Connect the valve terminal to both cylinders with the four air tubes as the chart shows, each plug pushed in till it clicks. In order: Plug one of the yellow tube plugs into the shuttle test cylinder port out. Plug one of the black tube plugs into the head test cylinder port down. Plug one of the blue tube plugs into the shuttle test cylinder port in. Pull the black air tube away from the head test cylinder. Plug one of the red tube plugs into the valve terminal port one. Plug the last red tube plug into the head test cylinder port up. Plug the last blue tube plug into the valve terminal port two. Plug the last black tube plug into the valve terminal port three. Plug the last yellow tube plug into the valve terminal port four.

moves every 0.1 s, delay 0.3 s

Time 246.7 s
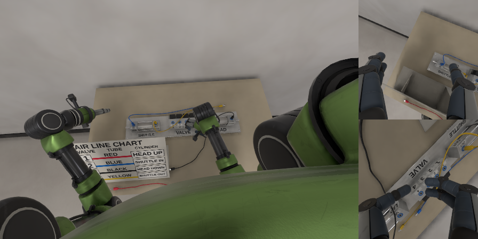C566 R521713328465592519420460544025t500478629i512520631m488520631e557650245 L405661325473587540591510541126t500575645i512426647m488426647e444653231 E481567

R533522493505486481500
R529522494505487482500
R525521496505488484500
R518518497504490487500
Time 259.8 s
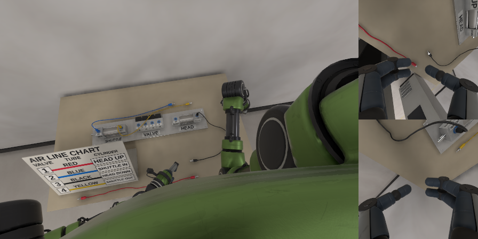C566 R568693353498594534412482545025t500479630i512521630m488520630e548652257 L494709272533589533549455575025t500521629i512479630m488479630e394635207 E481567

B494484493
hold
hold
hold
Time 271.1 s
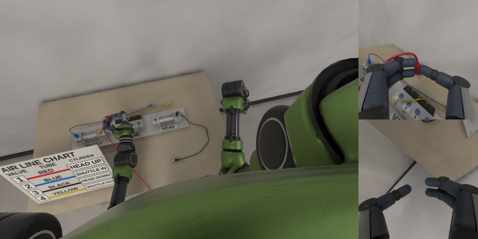C566 R569693353498594534412482545025t500479630i512521630m488520630e549652257 L416685334428511569567483573004t500510628i512489631m488488631e445649203 E481567

L496560504493494516500
L499548502494495513500
L500535501495496510500
L501521500
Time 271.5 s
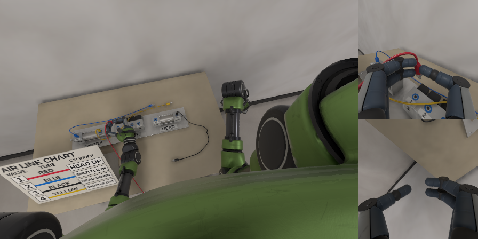C566 R569693353498594534412483545025t500479630i512521630m488520630e549652257 L411704336422502562562500578004t500510628i512489631m488488631e445652215 E481567

Li500506497
Lt500496498i500505497m500505497
hold
hold
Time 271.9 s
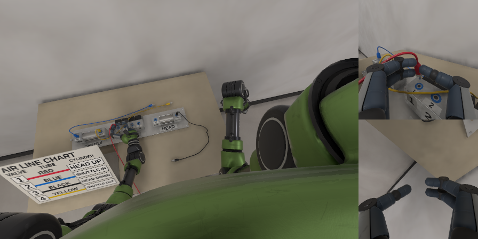C566 R569693353498594534412483545025t500479630i512521630m488520630e549652257 L411715336419496559558510581004t500510628i512489631m488488631e445653229 E481567

hold
L500494499
L500488499500499499500
L500482498501496495500
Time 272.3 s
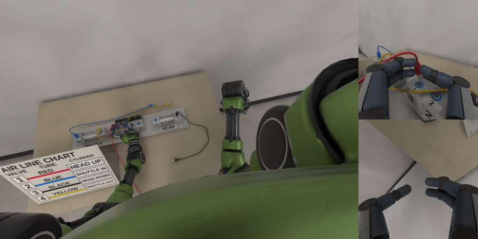C566 R569693353498594534412482545025t500479630i512521630m488520630e549652257 L411715336419497559558510581004t500510628i512489631m488488631e445653230 E481567

L501479498503493490500
L502478497504490485500
L503477498505488482500
L503477497505487480500
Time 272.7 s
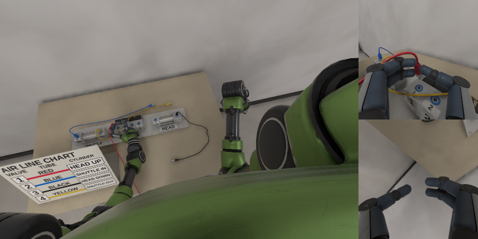C566 R569693353498594534412483545025t500479630i512521630m488520630e549652257 L411712336418498557557509582004t500510628i512489631m488488631e445653227 E481567

L504476496505486480500
L506476494504486479500
L507478493503486479500
L510480491503487478500
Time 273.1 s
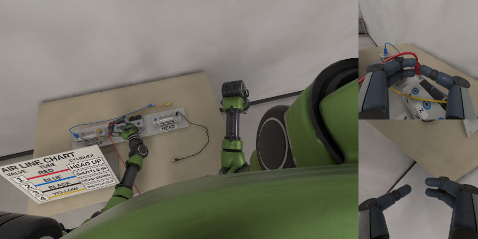C566 R569693353498594534412483545025t500479630i512521630m488520630e549652257 L411705336412512546546494589004t500510628i512489631m488488631e444653223 E481567

L512483490503487478500
L516489487502487478500
L520496486501487478500
L521504484500487478500
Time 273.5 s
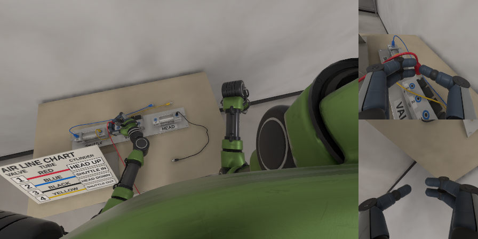C566 R569693353498594534412483545025t500479630i512521630m488520630e549652257 L414698333412534533528481594004t500510628i512489631m488488631e443652219 E481567

L520510483500487478500
L518515482500487478500
L516518482499487477500
L516520482499487477500
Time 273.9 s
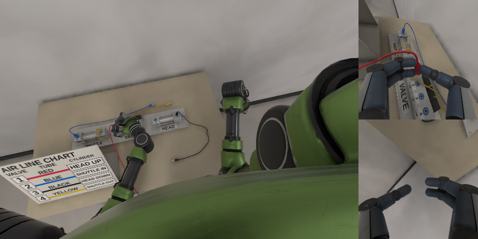C566 R569693353498594534412483545025t500479630i512521630m488520630e549652257 L420698329417551523511476596004t500510628i512489631m488488631e442652219 E481567

L516522481499487477500
L515523480499487478500
L515524480499487478500
L514524480499487478500
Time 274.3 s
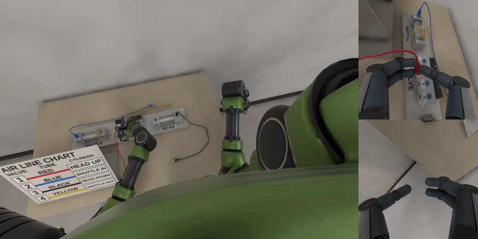C566 R569693353498594534412483545025t500479630i512521630m488520630e549652257 L425705323430570511492476597004t500510628i512489631m488488631e442652219 E481567

L514525480499487478500
L513526480499487478500
L512526480499487478500
L512527481499487478500
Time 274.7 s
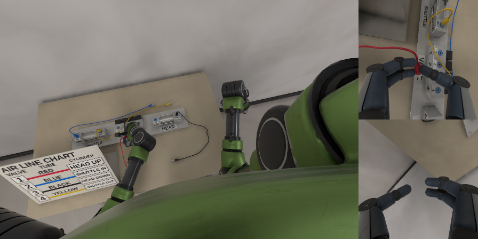C566 R569693353498594534412483545025t500479630i512521630m488520630e549652257 L430713317448585502473481594004t500510628i512489631m488488631e441652218 E481567

L511526481499486478500
L511527481499486478500
L510526482499486478500
L509524485499487479500
